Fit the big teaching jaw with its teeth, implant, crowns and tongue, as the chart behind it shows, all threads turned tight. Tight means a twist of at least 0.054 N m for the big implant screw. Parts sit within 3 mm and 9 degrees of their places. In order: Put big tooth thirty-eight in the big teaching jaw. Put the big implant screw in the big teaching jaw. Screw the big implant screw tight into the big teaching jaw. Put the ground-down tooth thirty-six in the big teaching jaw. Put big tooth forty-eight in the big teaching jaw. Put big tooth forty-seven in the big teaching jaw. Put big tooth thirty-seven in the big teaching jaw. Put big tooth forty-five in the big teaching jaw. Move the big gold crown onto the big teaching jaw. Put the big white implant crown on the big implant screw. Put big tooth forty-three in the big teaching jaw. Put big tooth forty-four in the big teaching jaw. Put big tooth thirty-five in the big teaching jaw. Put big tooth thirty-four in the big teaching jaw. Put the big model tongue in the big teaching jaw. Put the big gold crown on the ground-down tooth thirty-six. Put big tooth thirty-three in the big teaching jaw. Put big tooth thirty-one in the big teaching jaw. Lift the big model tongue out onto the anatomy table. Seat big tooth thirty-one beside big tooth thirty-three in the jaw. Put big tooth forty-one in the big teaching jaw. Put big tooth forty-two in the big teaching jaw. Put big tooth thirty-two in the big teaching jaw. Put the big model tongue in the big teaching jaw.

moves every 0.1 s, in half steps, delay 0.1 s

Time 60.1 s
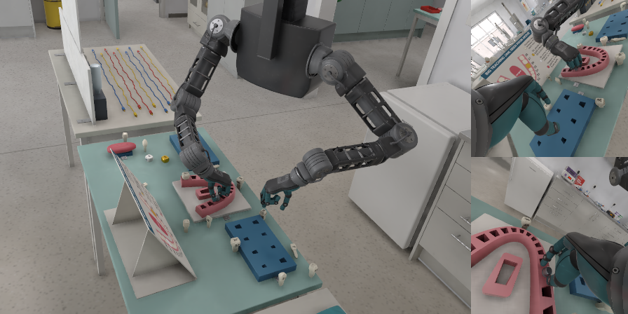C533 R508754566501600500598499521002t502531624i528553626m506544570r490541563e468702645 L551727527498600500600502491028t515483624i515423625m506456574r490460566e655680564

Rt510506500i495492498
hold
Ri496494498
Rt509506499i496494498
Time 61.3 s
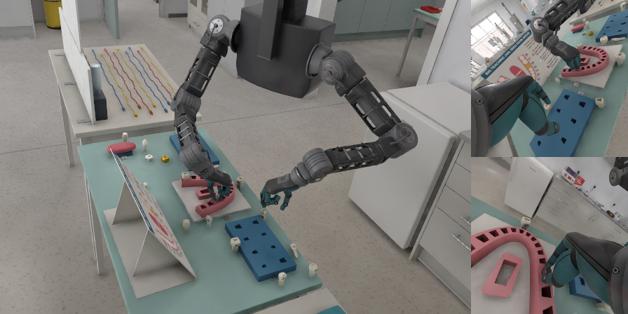C533 R508754566501600500598499521008t515527625i516556627m506544570r490541563e469702645 L551727527498600500600502491028t515483624i515423625m506456574r490460566e655680564

Rt499497499i500503499
Rt493498499i505501499
Rt489502500i511498500
Rt488506500i512495500
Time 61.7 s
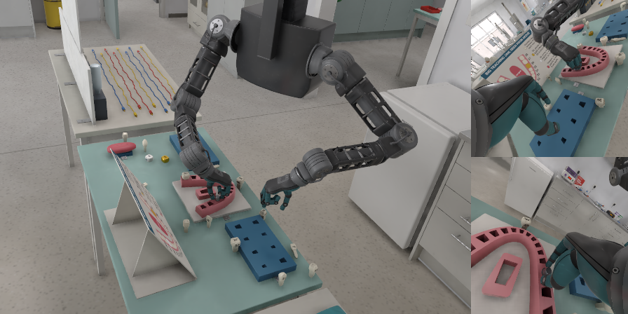C533 R508754566501600500598499521012t513524624i517559626m506544570r490541563e468702645 L551727527498600500600502491028t515483624i515423625m506456574r490460566e655680564

Rt492507500i507493500
Rt499508500i500492499
Rt506509500i495490498
Rt509510499i494490497
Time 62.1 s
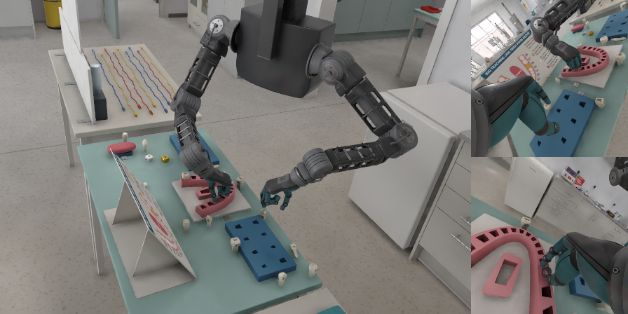C533 R508754566501600500598499521000t503532625i527551626m506544570r490541563e468702645 L551727527498600500600502491028t515483624i515423625m506456574r490460566e655680564

Rt509506500i496494498
Rt509505499i496494498
Rt509505499i496494498
R500502500t509506498i496494497
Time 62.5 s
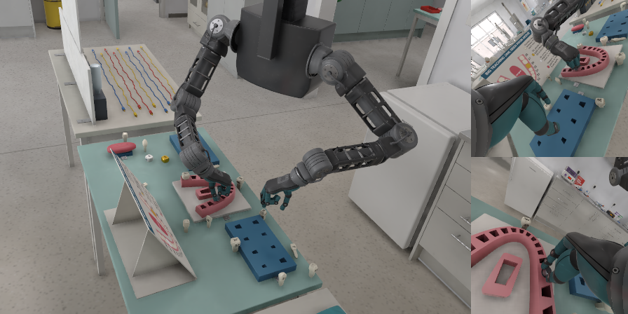C533 R508754566501600500598499521000t505533625i525550626m506544570r490541563e468702645 L551727527498600500600502491028t515483624i515423625m506456574r490460566e655680564

Rt510507498i496494497
Rt510508498i495494497
Rt511509497
Rt510511497i497494497
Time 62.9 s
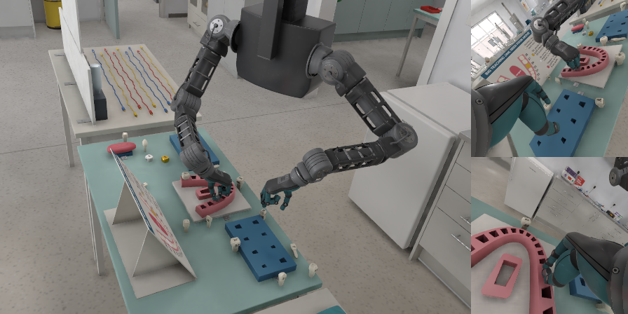C533 R508754567502600500598499521005t509527625i519551626m506544570r490541563e469702645 L551727527498600500600502491028t515483624i515423625m506456574r490460566e655680564

hold
Rt503501500i498504501
Rt502498499i499507500
Ri499507500
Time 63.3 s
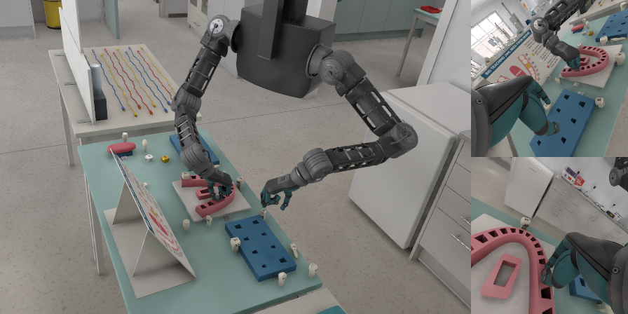C533 R508754566501600500598499521008t515526625i516555626m506544570r490541563e469702645 L551727527498600500600502491028t515483624i515423625m506456574r490460566e655680564

Rt496498500i503504500
Rt491501500i509500500
Rt487505500i512495500
Rt489507500i510494500
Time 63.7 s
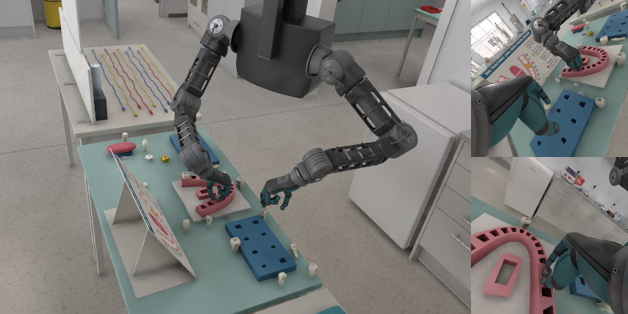C533 R508754566501600500598499521012t511524624i520560626m506544570r490541563e468702645 L551727527498600500600502491028t515483624i515423625m506456574r490460566e655680564

Rt496508500i503493499
Rt504509500i497491498
Rt509510499i494489496
Rt510506500i495492498
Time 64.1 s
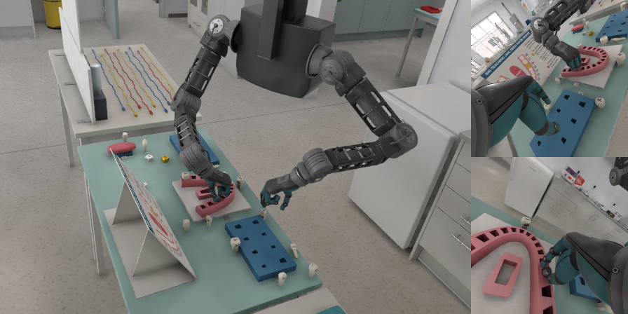C533 R508754566501600500598499521000t503533625i527550626m506544570r490541563e469702645 L551727527498600500600502491028t515483624i515423625m506456574r490460566e655680564

hold
Ri496494498
Rt508505499i495494498
Rt509505498
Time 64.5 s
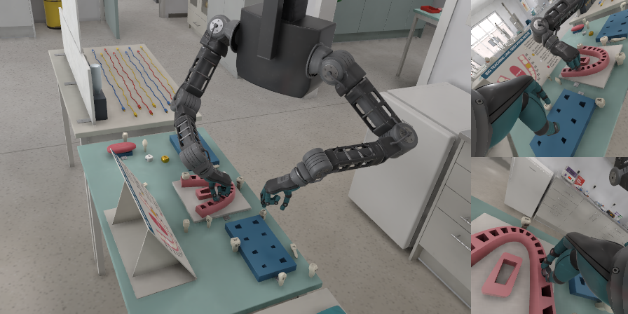C533 R508754566501600500598499521000t506533625i525551626m506544570r490541563e469702645 L551727527498600500600502491028t515483624i515423625m506456574r490460566e655679564

Rt510506498i495493497
Rt511508498i496493497
Rt510510497
Ri498491497
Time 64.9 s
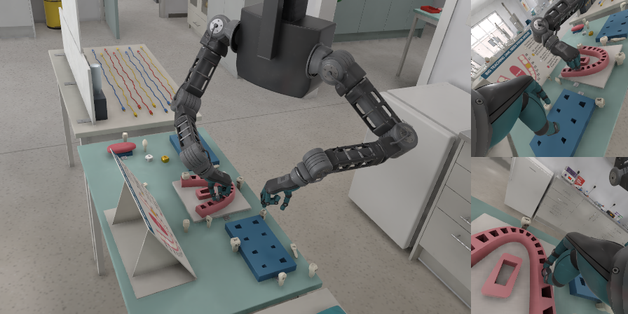C533 R508754566501600500598499521006t511528625i519554626m506544570r490541563e469702645 L551727527498600500600502491028t515483624i515423625m506456574r490460566e655680564

Rt504500500i498501500
Rt502497500i498503500
Rt501495500i499505500
Rt498497499i501504499
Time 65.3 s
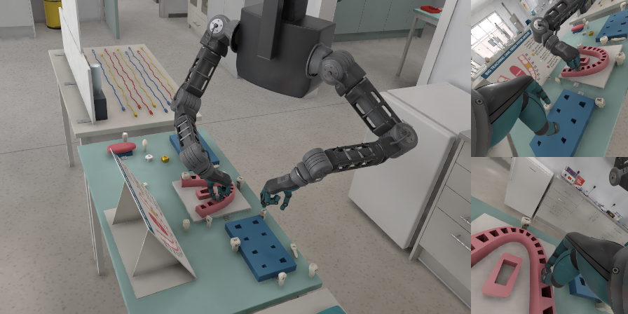C533 R508754566501600500598499521008t515527625i516556627m506544570r490541563e469702645 L551727527498600500600502491028t515483624i515423625m506456574r490460566e655680564

Rt492500499i506503499
R500502500t488504500i511498499
Rt488506500i512496500
Rt494507500i507494500
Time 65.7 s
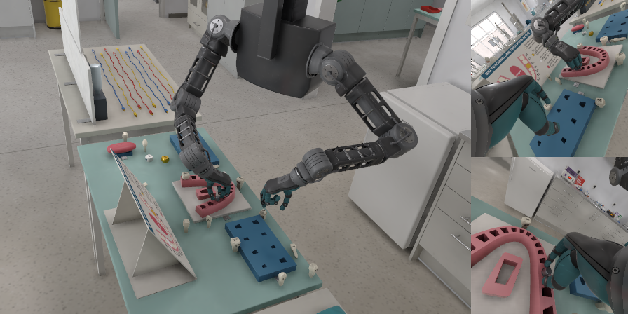C533 R508755566501600500598499521010t506526625i525557626m506544570r490541563e469702645 L551727527498600500600502491028t515483624i515423625m506456574r490460566e655680564

Rt501508500i499492499
Rt507510499i494490497
Rt508510499i493489496
Rt509506500i496494498
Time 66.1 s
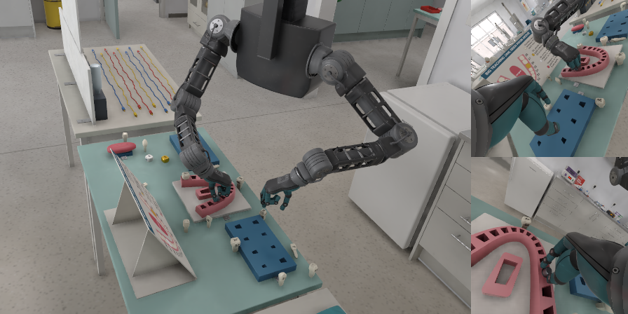C533 R508755566501600500598499521000t504533625i526549625m506544570r490541563e469702645 L551727527498600500600502491028t515483624i515423625m506456574r490460566e655680564

Rt509505499
Ri496495498
Rt509506498i495494497
Rt510507498i495494497
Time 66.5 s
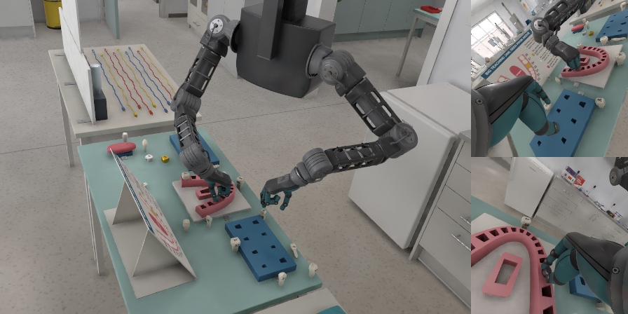C533 R508754566501600500598499521001t506531625i524550626m506544570r490541563e469702645 L551727527498600500600502491028t515483624i515423625m506456574r490460566e655680564

Rt511509498i496494497
Rt511510498i497494498
Rt510512497
Rt509512497
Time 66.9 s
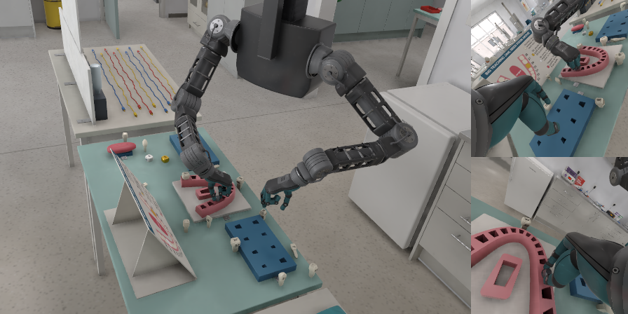C533 R508755567501600500598499521006t511527625i518552626m506544570r490541563e469702645 L551727527498600500600502491028t515483624i515423625m506456574r490460566e655680564

Rt504499500i498504500
Rt502496500i498506500
Ri499506500
Rt495498500i504504500
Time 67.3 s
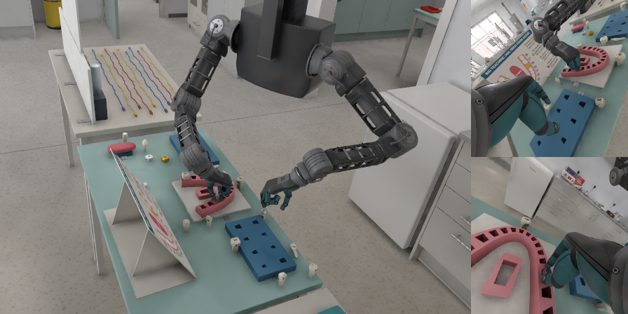C533 R508754567501600500598499521009t515526625i516555626m506544570r490541563e469702645 L551727527498600500600502491028t515483624i515423625m506456574r490460566e655680564

Rt490502499i510501499
Rt487506499i512498499
Rt491508500i509496499
Rt498508500i502494499
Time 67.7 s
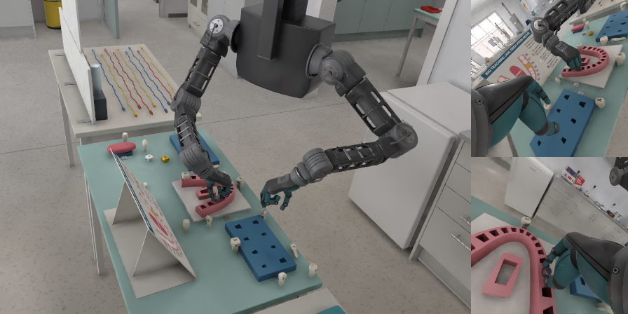C533 R508755566501600500598499521009t506526624i525555626m506544570r490541563e469702645 L551727527498600500600502491028t515483624i515423625m506456574r490460566e655680564

Rt505509500i496491498
Rt508509499i493489496
Rt509506500i495493498
hold
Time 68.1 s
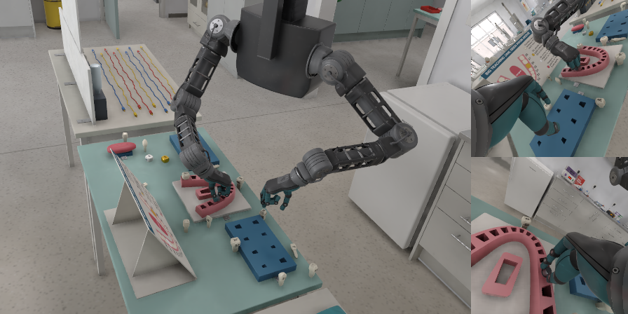C533 R508755566501600500598499521000t504533625i526549625m506544570r490541563e469702645 L551727527498600500600502491028t515483624i515423625m506456574r490460566e655680564

Rt509505499i496495498
Rt510506499i496495498
Rt511507498i496495497
Rt511508498i496495497
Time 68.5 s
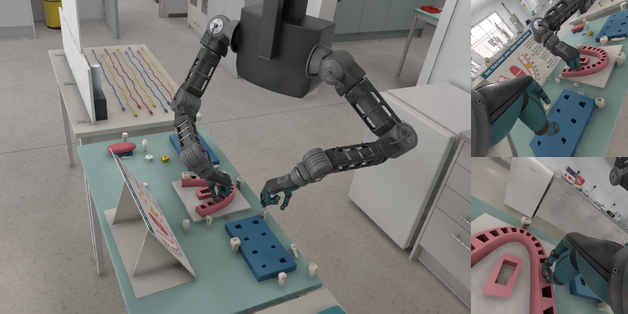C533 R508755567501600500598499521002t506530625i523550626m506544570r490541563e469702645 L551727527498600500600502491028t515483624i515423625m506456574r490460566e655680564

Rt511509497i496494497
Rt511511497i497494497
hold
Rt505501500i498504501
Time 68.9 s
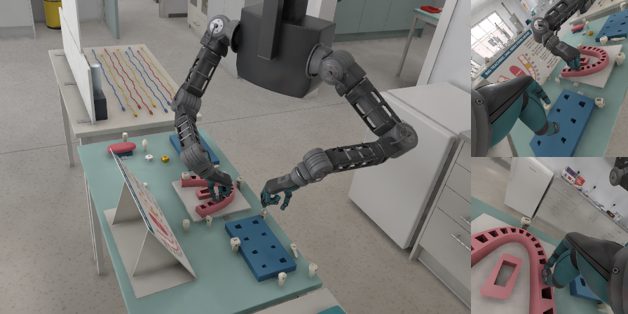C533 R509755567502600500598499521006t511526625i518552626m506544570r490541563e469702645 L551727527498600500600502491028t515483624i515423625m506456574r490460566e655680564

Rt504498499i499507500
Ri499507500
Rt497498500i502504500
Rt491500500i507501500
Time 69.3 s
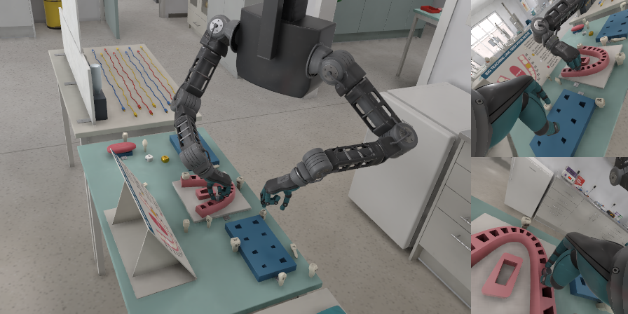C533 R508755567501600500598499521011t516525624i516558626m506544570r490541563e469702645 L551727527498600500600502491028t515483624i515423625m506456574r490460566e655680564

R500502500t487504500i511496500
Rt489507500i511494500
R500500500t495508500i505493499
Rt503509500i498491498
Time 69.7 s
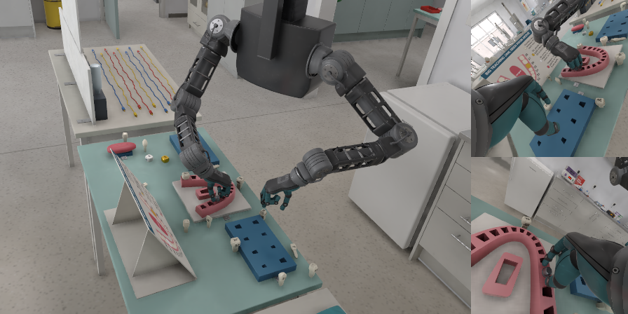C533 R508755567501600500598499521006t502529624i529555627m506544570r490541563e469702645 L551727527498600500600502491028t515483624i515423625m506456574r490460566e655680564

Rt508510499i494489497
Rt509506500i494492498
Rt509505500
Rt509505499
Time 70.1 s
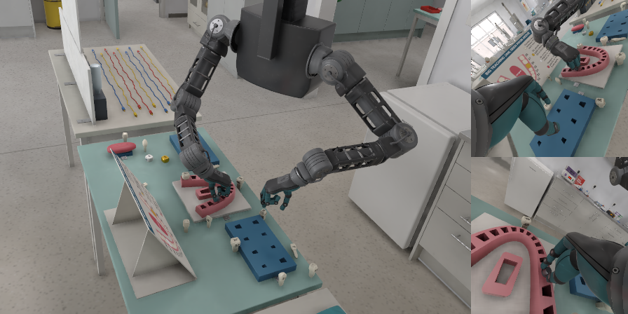C533 R508755566501600500598499521000t505533625i525550625m506544570r490541563e469702645 L551727527498600500600502491028t515483624i515423625m506456574r490460566e655680564

Ri496495498
Rt510507498
Rt510508498i496495497
Rt510509498i496494497
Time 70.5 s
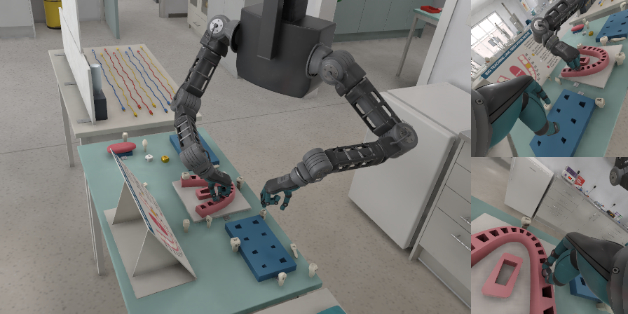C533 R508755567501600500598499521003t506530625i522551626m506544570r490541563e469702645 L551727527498600500600502491028t515483624i515423625m506456574r490460566e655680564

Rt510510497
Rt510511497
Rt506502499i498503500
Rt504500500i498506501
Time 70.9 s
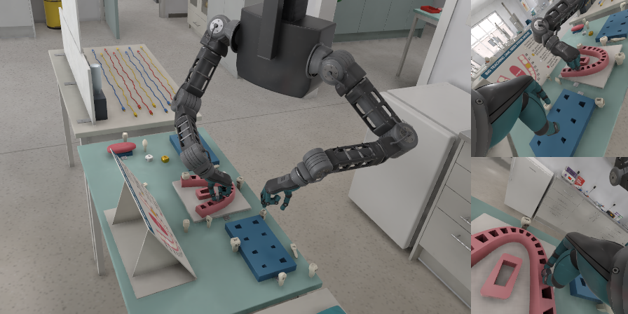C533 R509755567502600500598499521007t512526625i518552626m506544570r490541563e469702645 L551727527498600500600502491028t515483624i515423625m506456574r490460566e655680564

Rt503497499i498507500
Rt500498500i500506500
Rt494499500i505504500
Rt489503500i510500499
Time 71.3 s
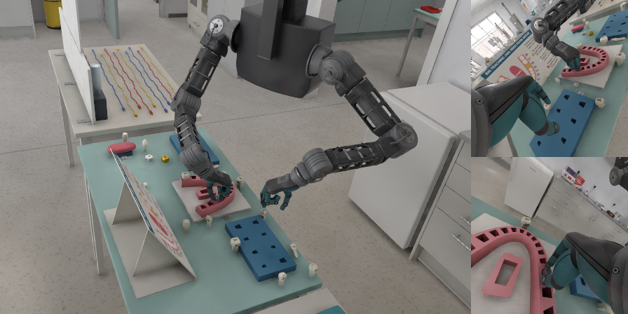C533 R508755567501600500598499521011t515524624i517556627m506544570r490541563e469702645 L551727527498600500600502491028t515483624i515423625m506456574r490460566e655680564

R500502500t488506500i512497499
Rt492507500i508495499
Rt499508500i501494499
Rt506510499i495491497
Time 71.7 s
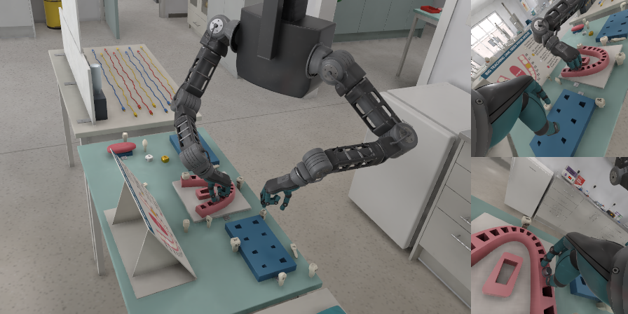C533 R508755566501600500598499521004t502530625i529553626m506544570r490541563e469702645 L551727527498600500600502491028t515483624i515423625m506456574r490460566e655680564

Rt508510499i493490496
Rt509506500i496494498
Ri496494498
Rt509505499i496494498
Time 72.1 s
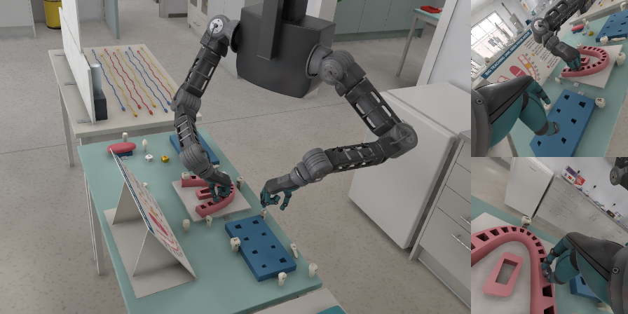C533 R508755566501600500598499521000t505532625i525550626m506544570r490541563e469702645 L551727527498600500600502491028t515483624i515423625m506456574r490460566e655680564

Rt509506498i495494497
Rt510507498
Rt510508498i496494497
Rt510509497i497493497
